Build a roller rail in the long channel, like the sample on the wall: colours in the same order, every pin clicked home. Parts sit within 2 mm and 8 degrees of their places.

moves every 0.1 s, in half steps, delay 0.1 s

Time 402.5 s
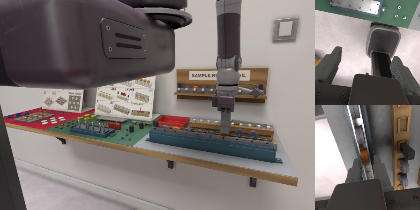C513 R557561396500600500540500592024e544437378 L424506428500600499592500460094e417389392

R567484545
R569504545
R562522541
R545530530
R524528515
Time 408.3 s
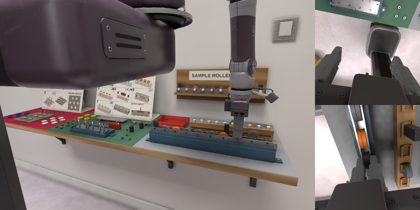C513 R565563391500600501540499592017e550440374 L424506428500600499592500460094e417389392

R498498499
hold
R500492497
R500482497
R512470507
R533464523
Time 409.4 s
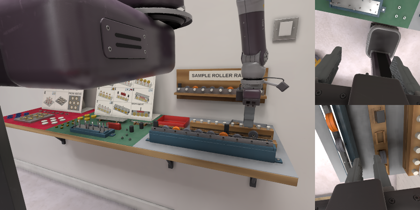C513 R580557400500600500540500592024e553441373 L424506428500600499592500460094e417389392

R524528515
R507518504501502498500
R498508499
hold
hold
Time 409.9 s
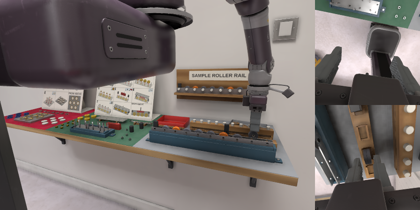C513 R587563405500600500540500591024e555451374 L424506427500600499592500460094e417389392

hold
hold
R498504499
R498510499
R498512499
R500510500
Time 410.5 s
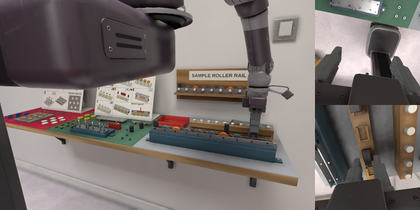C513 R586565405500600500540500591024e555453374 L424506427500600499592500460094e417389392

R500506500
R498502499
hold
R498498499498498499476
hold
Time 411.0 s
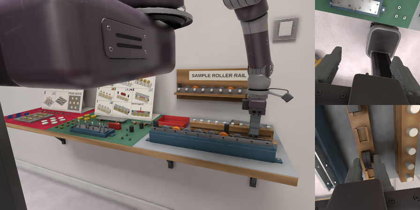C513 R587567405500600500540499591024e555455374 L424506427500600499592500460094e417389392

R498498499500500500500
hold
R498496499
R498490499
R497482497
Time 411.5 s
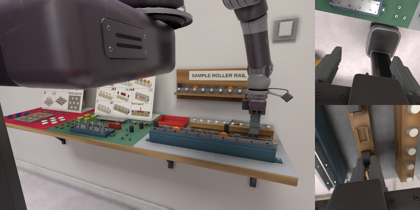C513 R587567405500600500540500592012e555455374 L424506428500600499592500460094e417389392

R495468496
R494456492
R482450472496500502500
R469454450492500504500
R460464438485500508500
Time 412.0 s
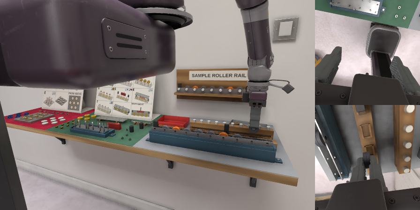C513 R585558402500600499540500592012e554445373 L424506428500600499592500460094e417389392

R459476437481500510500
R465494445478500510500
R475510458481500507500
R485516477486500507500
R493516489492500504500
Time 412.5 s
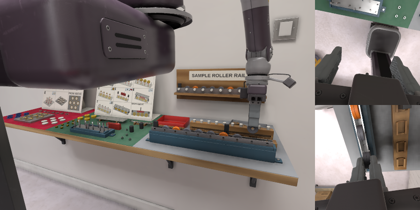C513 R576554388494599485539517590012e553438371 L424506427500600499592500460094e417389392

hold
R497502497
hold
hold
R500500500
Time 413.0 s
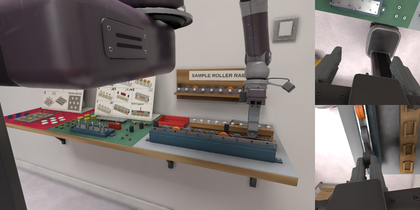C513 R576556387492598481539521590012e554441372 L424506427500600499592500460094e417389392

R502504501
R502506501
R500506503503500500500
R500506500507500498500
R498506496512500495500
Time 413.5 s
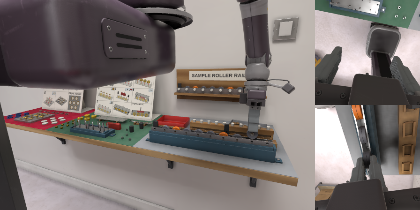C513 R576558388492598482539520590012e554443372 L424506428500600499592500460094e417389392

R498508496515500492500
R497512495518500491500
R497516495520500491500
R498516496518500491500
R498512496509500495500
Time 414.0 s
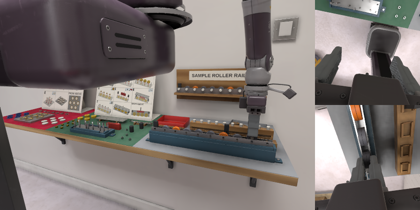C513 R576561387499600496540504592012e555441369 L424506427500600499592500460094e417389392

R497508497
hold
hold
hold
R498498499502500501512
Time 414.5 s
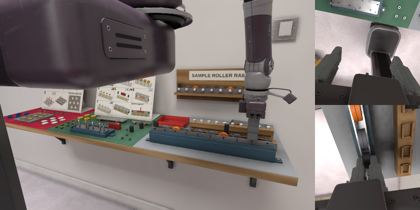C513 R576563387501600500540500592012e555442368 L424506428500600499592500460094e417389392

hold
R498498499500500500500
hold
R498496499
R497486500
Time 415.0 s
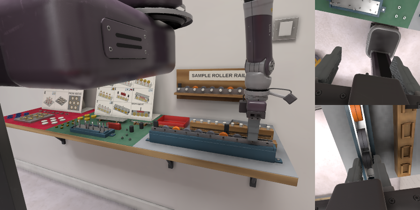C513 R576564387500600500540499592024e555442368 L424506427500600499592500460094e417389392

R496474507
R488462529
R478458555
R469466578
R464482590
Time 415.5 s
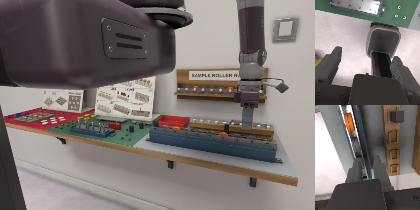C513 R572556395501600500540499592024e551436371 L424506427500600499592500460094e417389392

R465502588
R470516577
R479522550
R489522525
R496514505
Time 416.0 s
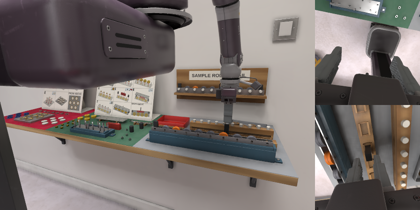C513 R565558414500600500540500592024e543442382 L424506428500600499591500460094e417389392

hold
R498500499
hold
R500500500
R501508498500502500500
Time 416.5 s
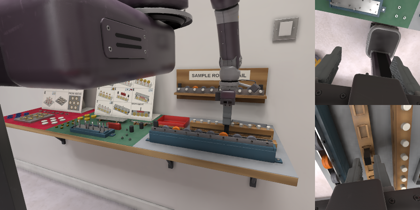C513 R565560414500600500540500592024e543444383 L424506427500600499592500460094e417389392

R500518497
R498520499
R498516499
R498510499
hold
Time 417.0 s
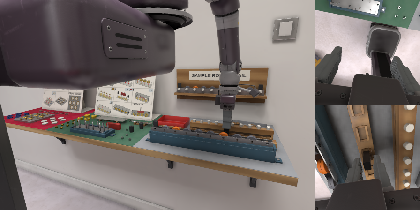C513 R565564414500600500541500591024e543448383 L424506428500600499592500460094e417389392

R498500499
R498498499500500500476
hold
hold
hold
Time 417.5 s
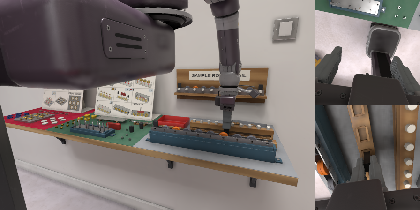C513 R565565414500600500541500591012e543448383 L424506428500600499592500460094e417389392

hold
R500492497
R500486497
R498474499
R501464496
R514462477498500499500
R524466455496500499500
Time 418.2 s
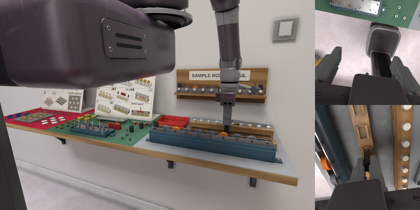C513 R565560414500600500541499591012e543444382 L424506428500600499592500460094e417389392

R537470437491498498500
R544472425487498497500
R548478420483500496500
R547482422478500495500
R544488432478498495500
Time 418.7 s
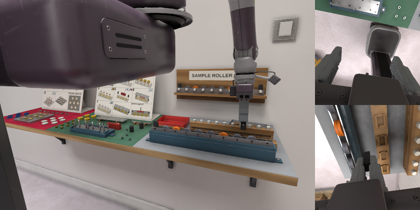C513 R575552398502600492540506592012e549436375 L424506427500600499592500460094e417389392

R537494443480498493500
R528504453482500493500
R519512464487500494500
R511514481490500497500
R505512491
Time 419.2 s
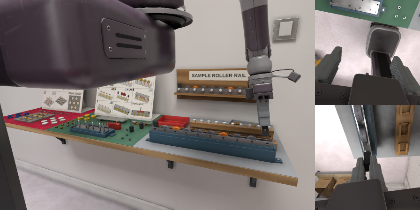C513 R584552385507597477540519590012e553438372 L424506427500600499592500460094e417389392

hold
R498500499
hold
hold
hold
R500500500500498500500
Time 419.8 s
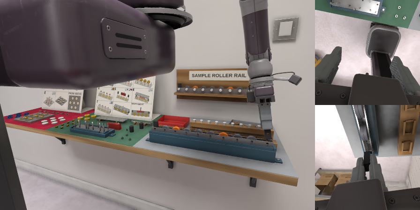C513 R585554384508596474540521589012e553441372 L424506427500600499592500460094e417389392

R499504502
R497506503
R500506503501500498500
R500506500507500498500
R498506496512500495500
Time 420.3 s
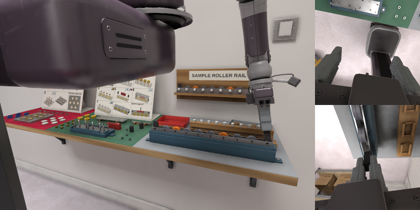C513 R585556384508596475539520590012e553442372 L424506428500600499592500460094e417389392

R497508495516500493500
R498512493518500491500
R498516493518500491500
R497516495518500491500
R495510496512500495500
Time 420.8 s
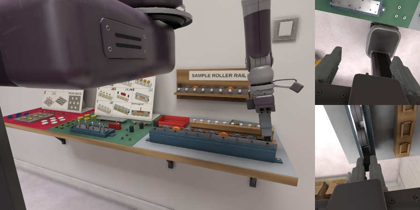C513 R585560383515598490540503592012e554440369 L424506427500600499592500460094e417389392

R496506499
R496502499502500504500
R496500499502500507500
R500500497506500515500
R504500495509500520500
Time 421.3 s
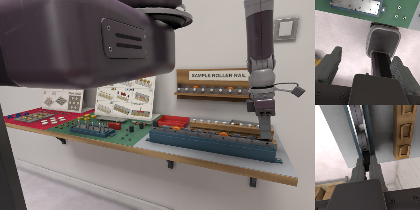C513 R584561383512599495540500592012e555440368 L424506428500600499592500460094e417389392

R504500495510500519500
R503500497508500512500
R501500498505500507500
hold
hold
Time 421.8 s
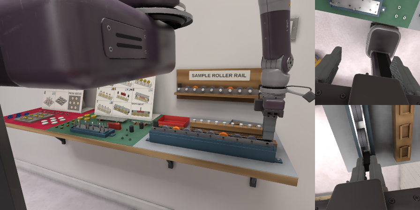C513 R586561382500600501540500592012e561441364 L424506427500600499592500460094e417389392

hold
R498498499500500500510
hold
hold
hold
hold
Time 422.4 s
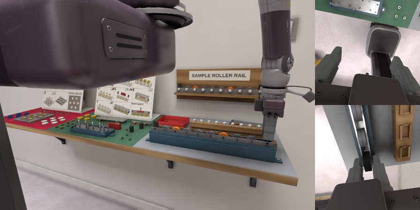C513 R586561382500600500540500592022e561441364 L424506427500600499592500460094e417389392

R498494499
R498488499
R498480499
R499472502501496498500
R505464512502488494500
R514464524506480490500
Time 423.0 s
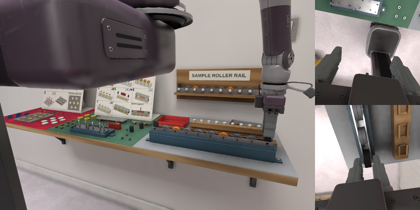C513 R586558383500600501539499592022e560438363 L424506427500600499592500460094e417389392

R523470538513470475500
R531476547519462461500
R527484543518466463500
R520490535513476472500e475512492 Le502500501
R517496530511480478500e461530481 Le503500503
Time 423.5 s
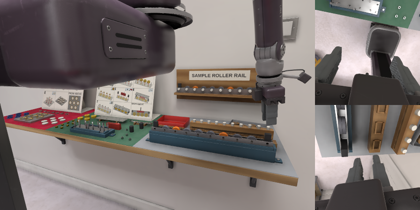C513 R591551391519597513514484598022e556433365 L424506428500600499592500460094e417389392

R515496526508482478500
R515494526507482480500
R518500531509480476500
R523506538510476469500
R527508543512472463500
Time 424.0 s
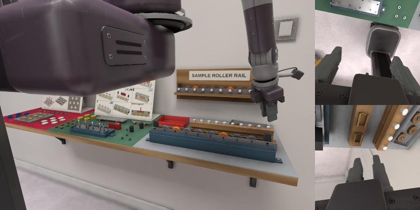C513 R597551401536589529489474596022e546442359 L424506427500600499592500460094e417389392

R528508544515462458500
R534514549517436449500
R533520551515414448500
R525526545506404455500
R516528531497408466500
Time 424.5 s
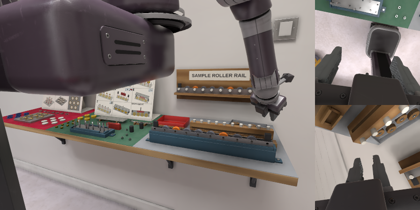C513 R605554414545566560436477573022e547460355 L423506428500600499592499460094e417389392

R507530516493426474500e530578476 Le503500503
R502526504494446479500
R498518499496470486500
R498510499498488493500
hold
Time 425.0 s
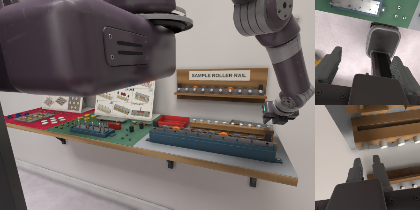C513 R608561420518561577403498524022e556475351 L424506427500600499592500460094e417389392

hold
hold
R496506499
R494514498
R496516499
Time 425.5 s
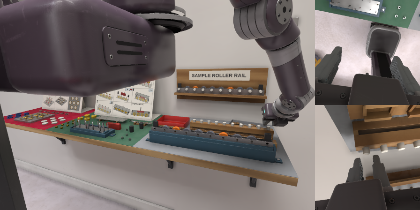C513 R608563420518561577403499523022e556477351 L424506427500600499592500460094e417389392

R498512499
R497508497
R498502499500500500478
hold
hold
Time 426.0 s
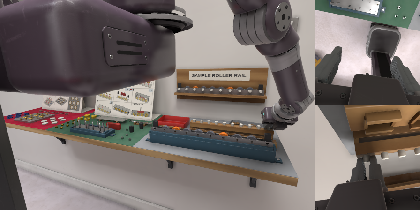C513 R608566420518561577403499523012e556480351 L424506427500600499592500460094e417389392

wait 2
R497494497
R497488497
R498480499
R497470500
R497462500
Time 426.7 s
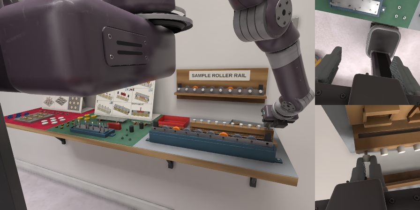C513 R608563420518562577403499523012e556478351 L424506427500600499592500460094e417389392

R498452499
R495446491502506507500
R490442478504514517500
R481450458506530536500
R472462440509546555500
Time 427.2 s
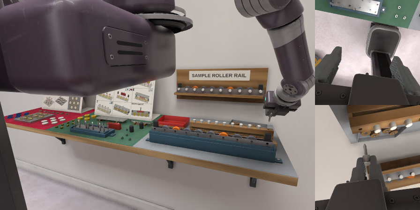C513 R607550416519562576405491531012e555465350 L424506428500600499592500460094e417389392

R467476428512560570500
R464488421514570580500
R464500418515576582500
R460508417515578582500
R457516417517580579500
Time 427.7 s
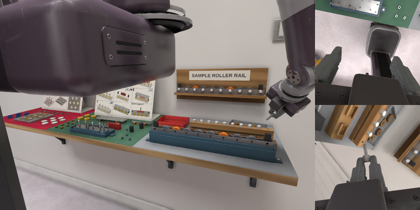C513 R598546396521567571464437569012e555448343 L424506427500600499592500460094e417389392

R456522416517582577500
R453528416517582577500
R450534422517584577500
R453540435518586575500
R458544447518586572500
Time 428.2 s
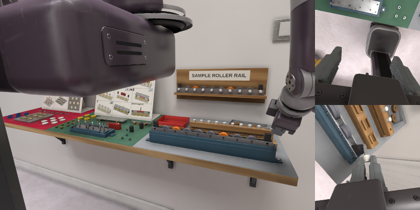C513 R587554375523573565562438548012e557444334 L424506427500600499592500460094e417389392

R467546465518588569500
R474546484517586567500
R481538497517578558500
R489528507514566548500
R494518508510544532500
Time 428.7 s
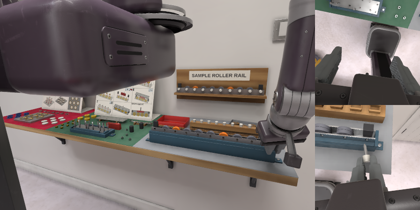C513 R581565369524578558596488476012e561451333 L424506427500600499592500460094e417389392

R498508506504526517500
R497502503502512507500
hold
hold
hold
R500496503
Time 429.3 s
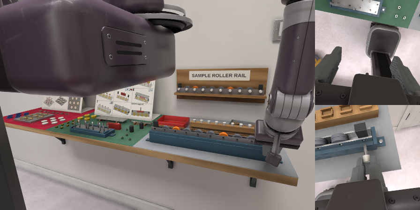C513 R580567371525579556591500460012e561453336 L424506427500600499592500460094e417389392

R502496507500498500500
R504496511
R506498515
R507498519
R508498522
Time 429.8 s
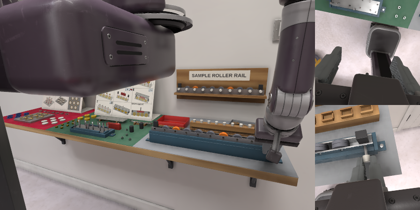C513 R582567374524579556592500460012e561453338 L424506427500600499592500460094e417389392

R509496523
R511498525
R509498523
R511498525
R509498520
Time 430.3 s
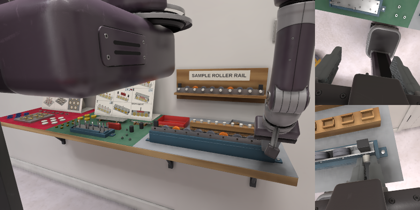C513 R583567378524580556592501460012e561453341 L424506427500600499591500460094e417389392

R507498514
R504498508
R502500504
R500500500
R498500499
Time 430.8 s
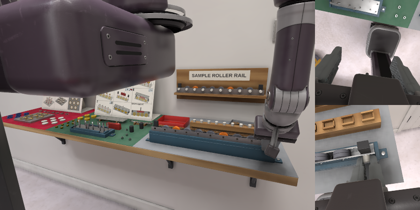C513 R583567378524579556592501460012e561452341 L424506427500600499592500460094e417389392

hold
R498498499
hold
hold
R498498499500500500510
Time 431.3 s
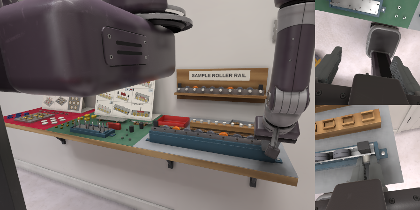C513 R583567378524579557592500460012e561453341 L424506428500600499592500460094e417389392

hold
hold
hold
R495496496
R494492492
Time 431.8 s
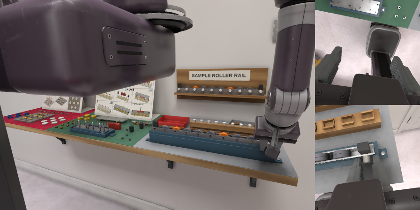C513 R583567377524579557592501460022e561453341 L424506428500600499592500460094e417389392

R493482484500496497500
R491472477499488492500
R494458482494470479500
R504442498490448463500
R516438521487428450500
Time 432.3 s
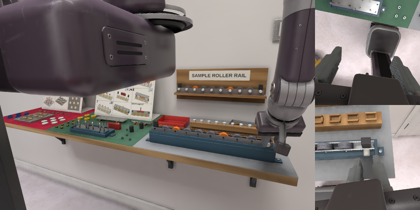C513 R582560374524578558596489475022e561447337 L424506427500600499592500460094e417389392

R527448546483418442500
R534460565481412435500
R538468573484412432500
R538474576485412430500
R536482579486414429500
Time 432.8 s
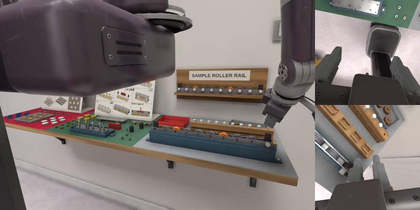C513 R590549389520574564564440549022e557441341 L424506428500600499592500460094e417389392

R531488581488416427500
R530494580489418426500
R527502577490418424500
R522512576490420421500
R518524569491422420500
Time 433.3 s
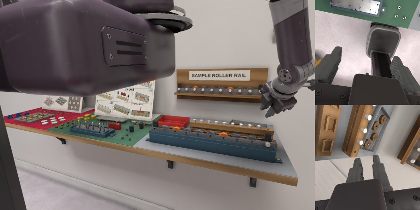C513 R598548410515568571466436569022e556449350 L424506428500600499592500460094e417389392

R511538559493422418500
R504544542494428422500e485592506 Le503500503
R498544524495436428500
R495536512498452443500
R495526503498470465500
